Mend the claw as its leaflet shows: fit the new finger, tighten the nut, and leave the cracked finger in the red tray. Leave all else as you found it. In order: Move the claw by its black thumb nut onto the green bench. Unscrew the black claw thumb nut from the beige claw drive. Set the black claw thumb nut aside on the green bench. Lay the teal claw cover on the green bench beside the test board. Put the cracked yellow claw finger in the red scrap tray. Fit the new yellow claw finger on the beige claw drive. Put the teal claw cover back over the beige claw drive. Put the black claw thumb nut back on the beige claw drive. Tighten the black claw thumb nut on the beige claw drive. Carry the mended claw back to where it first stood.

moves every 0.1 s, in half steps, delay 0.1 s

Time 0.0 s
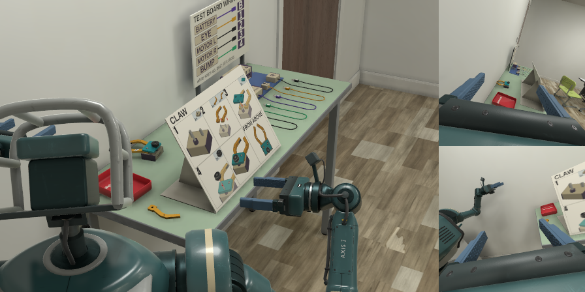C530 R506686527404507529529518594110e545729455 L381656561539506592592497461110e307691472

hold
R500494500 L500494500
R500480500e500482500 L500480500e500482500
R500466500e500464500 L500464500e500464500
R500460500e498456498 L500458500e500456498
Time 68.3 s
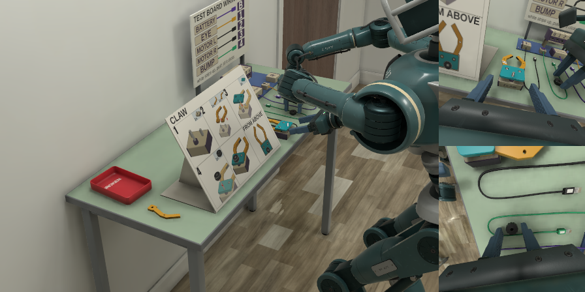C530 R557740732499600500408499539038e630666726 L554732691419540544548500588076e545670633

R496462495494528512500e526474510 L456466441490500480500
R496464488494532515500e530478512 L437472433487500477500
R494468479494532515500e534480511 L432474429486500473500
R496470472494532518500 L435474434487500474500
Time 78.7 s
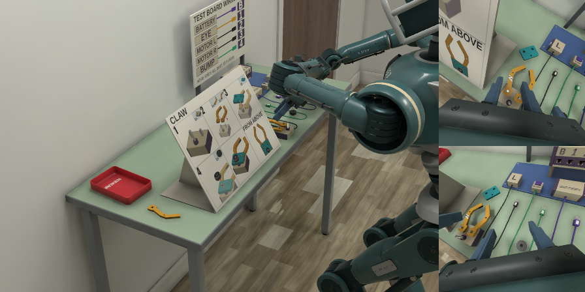C530 R551729730429570497495500600069e663670734 L537725695439579507514503599038e537662627

R549500523499514498500
R525500513
R511500504500502500500 L499500498
hold
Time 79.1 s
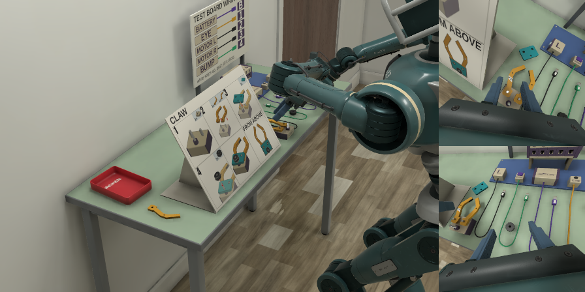C530 R563729735429571504506500600069e674669734 L537726695438579507514502599038e537662627

hold
R497500500
L498504501500500500494
L493512501
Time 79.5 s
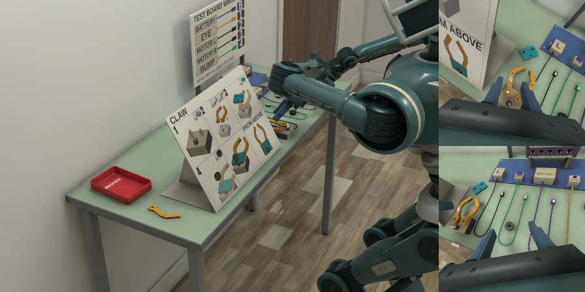C530 R563729735429570504506500600069e674669734 L537726695438579507514502599037e537662627

L487524500
L480536500
L478540502
L481536502
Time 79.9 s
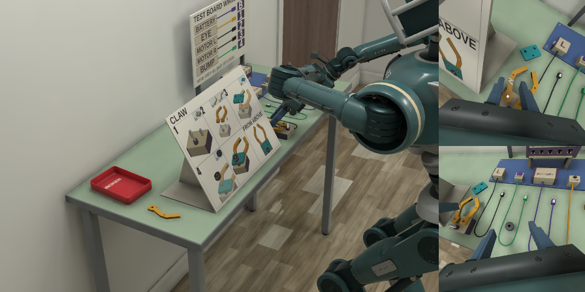C530 R563729735429570504506500600069e674669734 L534731695438579507514503599032e537665627

L486528501
L490522500
L494514499
hold
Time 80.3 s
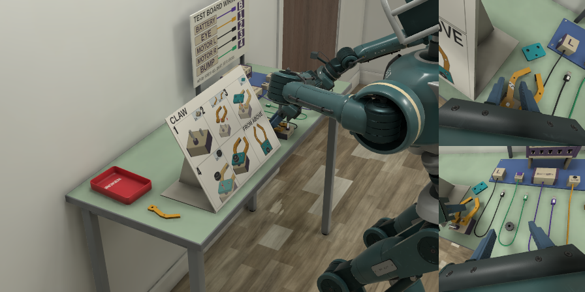C530 R563729735429570504506500600069e674669734 L531737695439579507514503599032e536669627

hold
hold
L501500502500498500468
hold
L500500500
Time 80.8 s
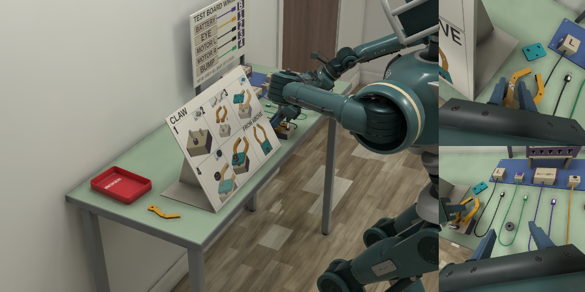C530 R563729735429570504506500600069e674669734 L531737695438579507514502599023e537669627

hold
hold
hold
R506496501 L500498500501500502500
R512486503 L500496500504500505500
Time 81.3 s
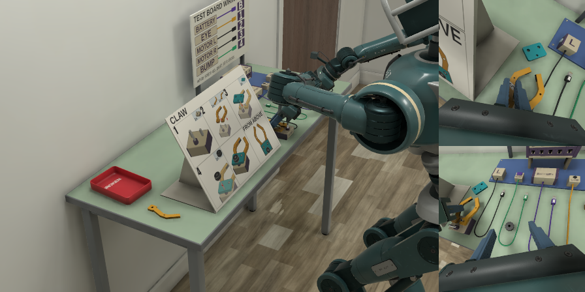C530 R563729735429570504506500600069e674669734 L531737695438579507514502599012e537669627

R526470507 L500494500503500508500
R543450512e549476495 L500492500505500509500
R556438517 L501480502503500508500
R559434517 L500462500
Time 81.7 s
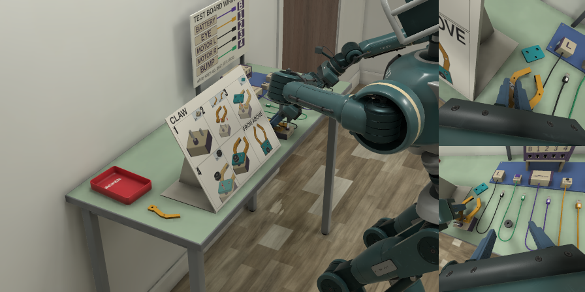C530 R568723736429570504506500600069e680667733 L531736695435575509514500599012e537668627

R551446513 L505446493500504500500
R535462508 L514436482500508500500
R518478504 L530434464500514503500
R507492502 L545442444501522504500e472448461
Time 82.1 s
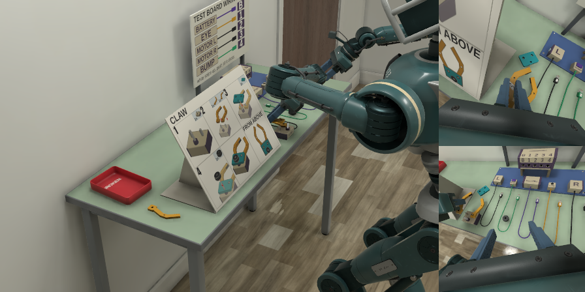C530 R579712739429570504506500600069e692664730 L532726694434574511517500599012e534662625

L549446426501528504500e466444448
L539446416498530501500
L518444412496528498500
L494444411495526494500
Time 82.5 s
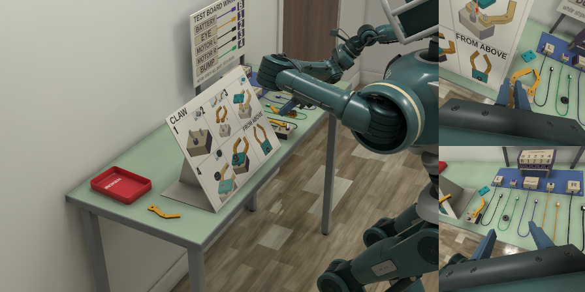C530 R580711739429571504506500600069e693664729 L541714680435572525535499594012e527651614

L474444411493524491500
L456448415491522489500
L447450420491518489500
L441450422490516487500
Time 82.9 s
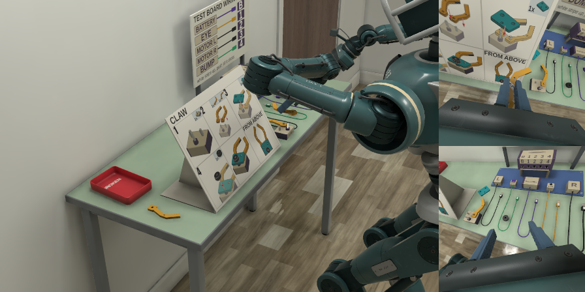C530 R580711739429570504506500600069e693664729 L535701659446578533553501585012e517643581

L439450423490518487500
L439452423491518489500
L441452422491516489500e518512374
L439450423491516489500e525516386
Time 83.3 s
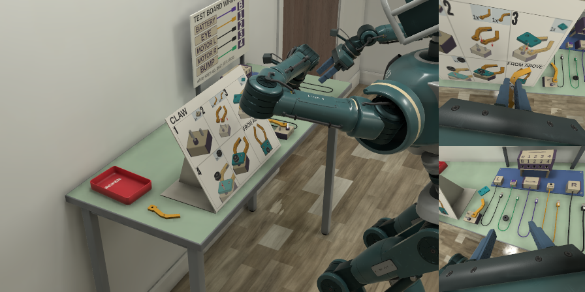C530 R580711739429570504506500600069e693664729 L524692645456583533562502578012e516644559

L439450423491518489500e527524402
L438450421491518489500e528524419
L442452423491516489500
L446454428491516489500
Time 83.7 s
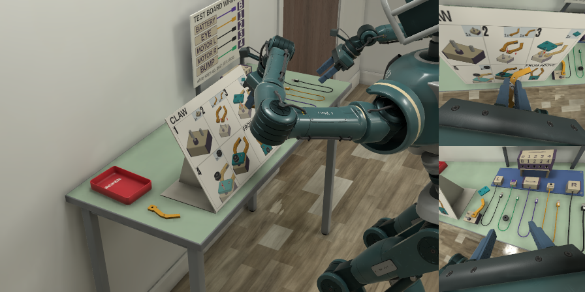C530 R580711739429570504506500600069e693664729 L511681628467588533571501570012e522649537

L454464442491514492500
L469476461493510495500
L483486478
hold
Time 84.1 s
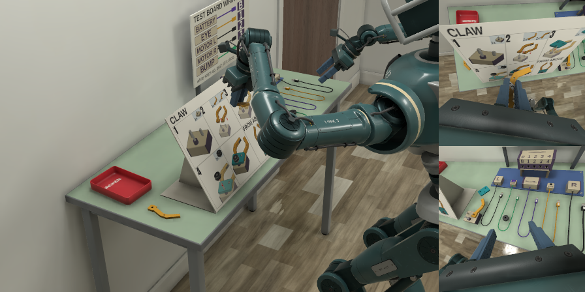C530 R580711739429571504506500600069e693664729 L502674616476592531578500563012e525652530

hold
hold
hold
hold
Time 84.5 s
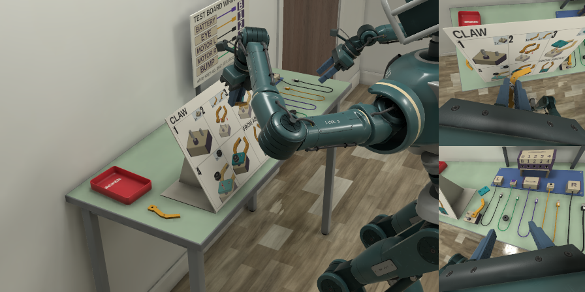C530 R580711739429571504506500600069e693664729 L501673615476592530578500562012e525652530

B501503500
B503508501
B505515502
B507520502
B509525502
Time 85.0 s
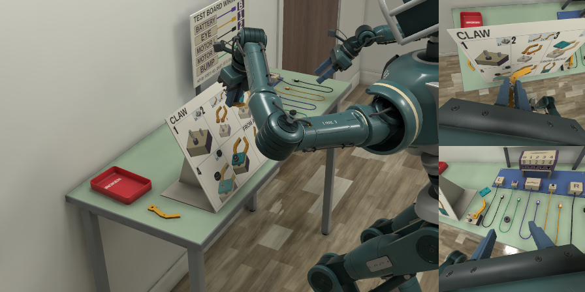C530 R575711737429570504506500600069e688664727 L498673612476592530578500563012e521652527

B511529503
B512532503
B512535503
B513536503
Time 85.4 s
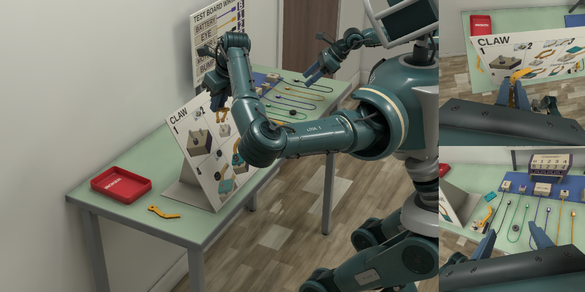C530 R564711731429570503505500600069e678664722 L487673606475592530577500563012e512652521

B513537504
B513537504
B512536503
B512533503
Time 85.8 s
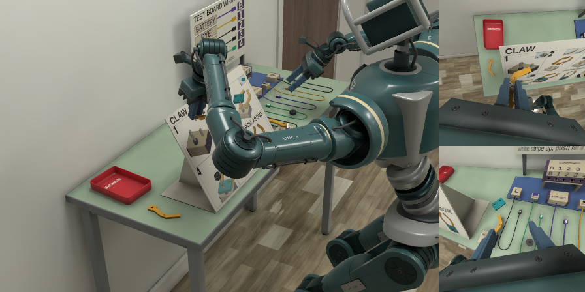C530 R547711721429571503504500600069e659664712 L471673595475592530577500564012e496652509

B510529503
B509525503
B507521502
B506516501
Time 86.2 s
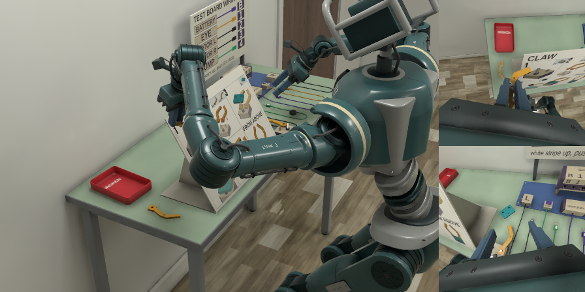C530 R536711714429571502503500600069e650664708 L461673588475592530576500565012e488652504

B504510501
hold
hold
hold
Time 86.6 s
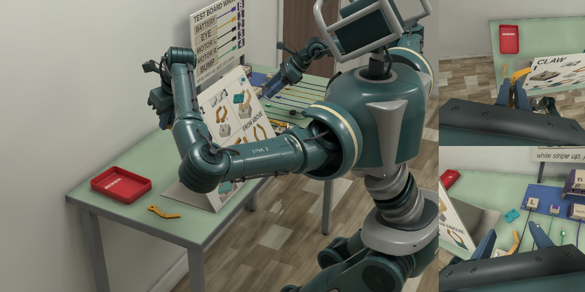C530 R531711711429571502503500600069e645664706 L457673585475592530576500565012e484652501

L490508503501498502500
L472518506502496503500
L448532511506492505500
L429544515509488508500
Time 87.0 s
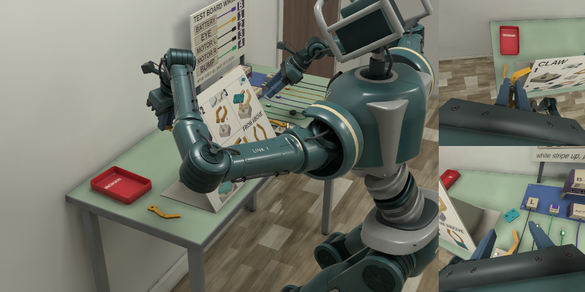C530 R532711712429571502503500600069e645664706 L455674586473592530575500566012e484652501

L413554517509486513500
L405558520511486515500
L404560521512486513500
L407562521512486513500
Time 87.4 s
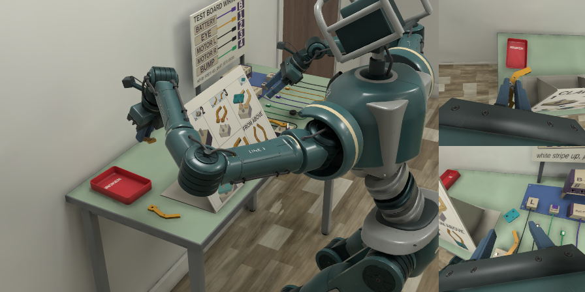C530 R531711712429571502503500600069e645664706 L438685589464587533569501572012e482655503

L415562526511488515500e485510523
L426564532509492513500e482506530
L441564538508496511500
L455566543509500508500
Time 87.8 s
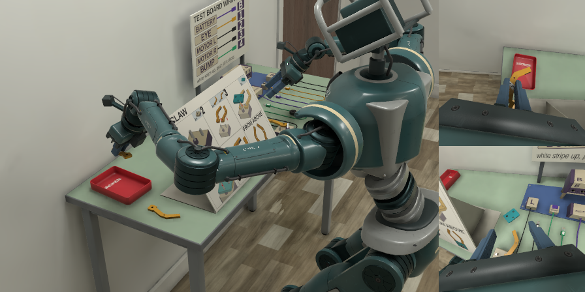C530 R531711712429571502503500600069e645664706 L420698595454581536563500578012e479658508

L470564547508504507500
L481562549505508506500
L491560552504510505500
L495558551504512505500
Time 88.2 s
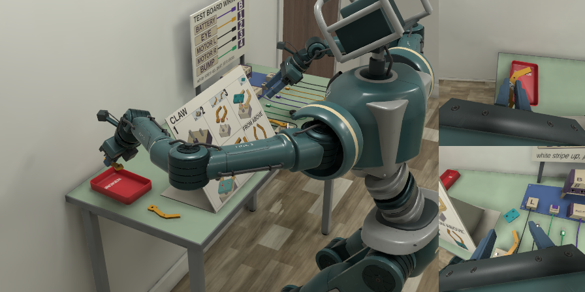C530 R531711712429571502503500600069e645664706 L413711605451577541565500576012e475661516

L499556550504512505500
L500554547502510503500
L501544539504508502500e489512533
L500530527503506500500
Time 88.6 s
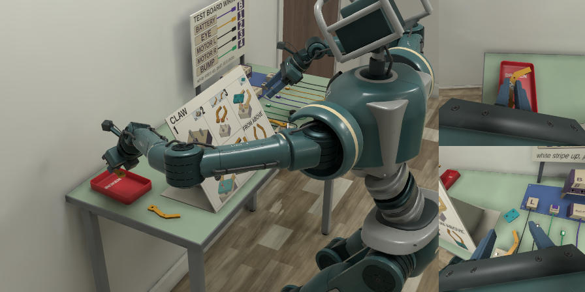C530 R531711712429571502503500600069e645664706 L412723615453575547571500571012e472666525

L499512513501504502500
hold
hold
hold
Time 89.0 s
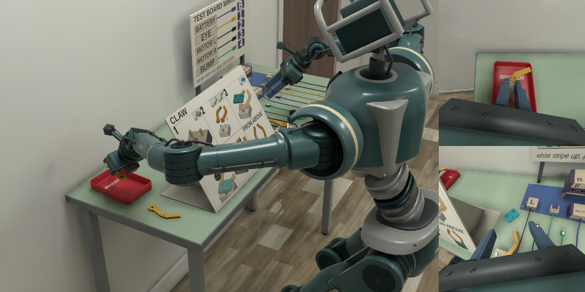C530 R531711712429571502503500600069e645664706 L412727619454574549573500568012e471667528

hold
L503508500
L503520500
L506538501499500498500
L507550502
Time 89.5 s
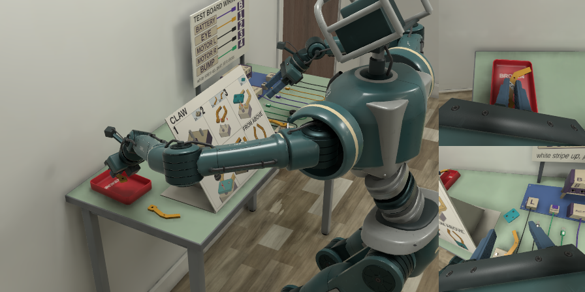C530 R531711712429571502503500600069e645664706 L413730619454574549573500568012e471667528

L507548502
L504542499498500501500
L502528499
L501518502
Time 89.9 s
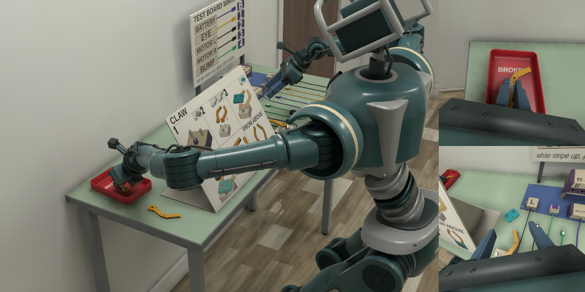C530 R531711712429571502503500600069e645664706 L414739619454575548573501568012e471671530

hold
hold
hold
hold
L499500498500500500526
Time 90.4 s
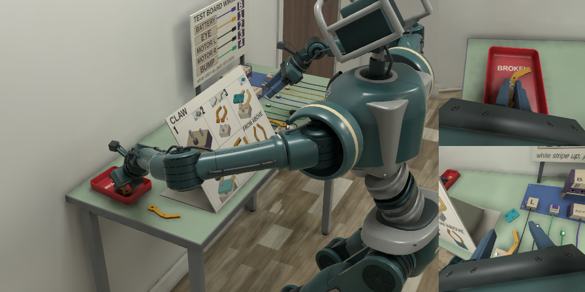C530 R531711712429571502503500600069e645664706 L414741620454575548573501568012e471672531

hold
hold
hold
hold
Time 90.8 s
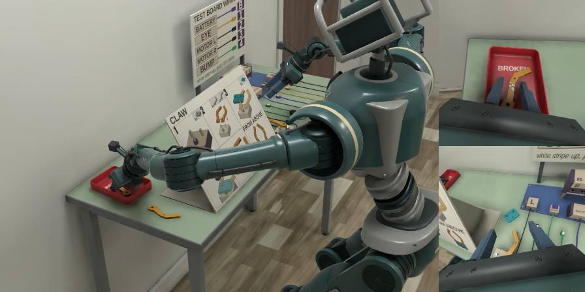C530 R531711712429571502503500600069e645664706 L414741619454575548573501568038e471672531

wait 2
L502490499
L503476498
L505454496
L507440492499500498500
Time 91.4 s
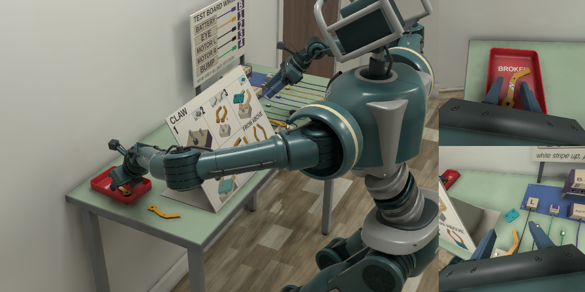C530 R531711712429571502503500600069e645664706 L414739619454575548573501568038e471671530

L516434481498498497500
L526440468495494494500
L538460447492486489500
L547480433488482484500e518476450
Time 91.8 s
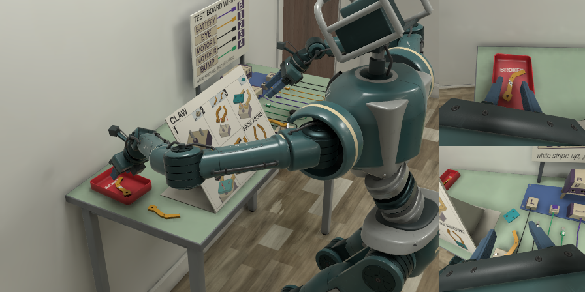C530 R531711712429570502503500600069e645664706 L418726615455576546572500570038e472666523

L555492423487478482500
L558496420487478482500
L558498420487478482500
L554502425487480482500
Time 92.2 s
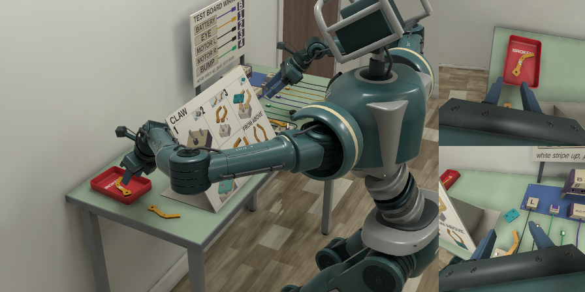C530 R531711712429570502503500600069e645664706 L428723600458585533561499580038e476663512

L542516442488482484500
L528530460492488489500
L513536481495494494500
L502530493
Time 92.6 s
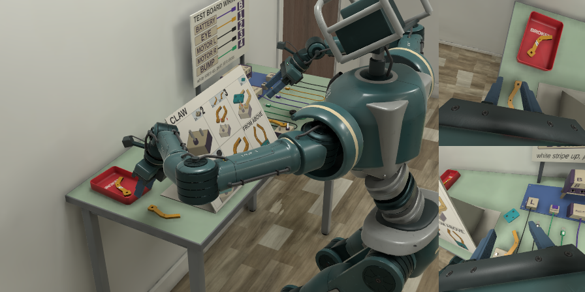C530 R531711712429570502503500600069e645664706 L437725587464591522550500586038e480664505

L498516501499498498500
L498506501
hold
hold
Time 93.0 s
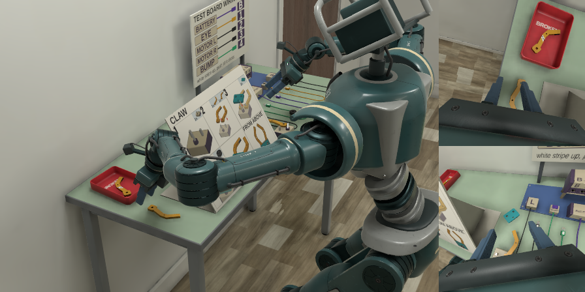C530 R531711712429571502503500600069e645664706 L437729587465591520549500587038e480664506

L503508508
L505518516
L506534525
L508542531500502500500
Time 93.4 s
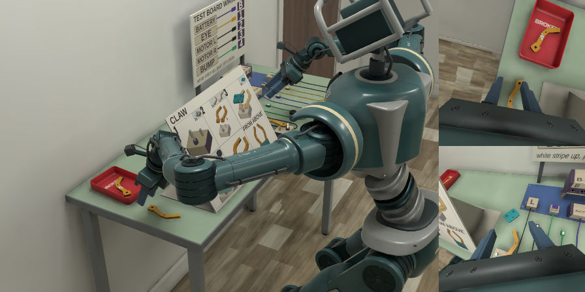C530 R531711712429571502503500600069e645664706 L438732589465591520549500587038e479665507

L508546531e484504536
L505540524
L501532514
L498524504
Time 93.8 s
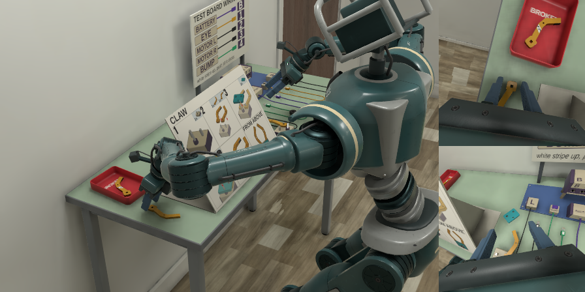C530 R531711712429571502503500600069e645664706 L439741595465591520550500587038e475666514

L498512501
hold
hold
R500500500500500500465 L500502500500500500462
hold
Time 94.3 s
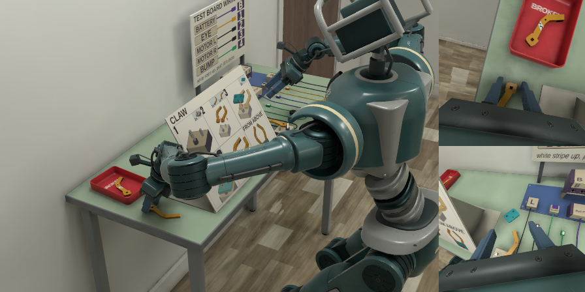C530 R531711712429570502503500600069e645664706 L439743595465591520550500587038e475667515

hold
hold
hold
hold
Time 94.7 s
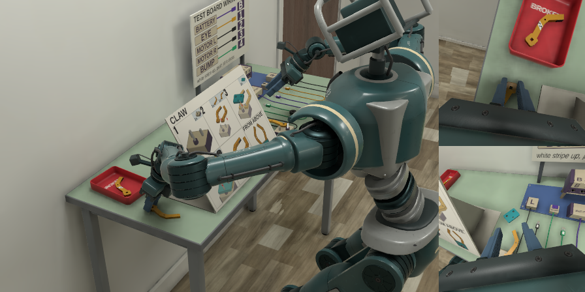C530 R532711712429570502503500600038e645664706 L439743595465591520550500587021e475667515

L499500498
R498496497500498503500 L499488498
R500492493502496509500 L500472497
R499486486500492517500 L505446486500496493500
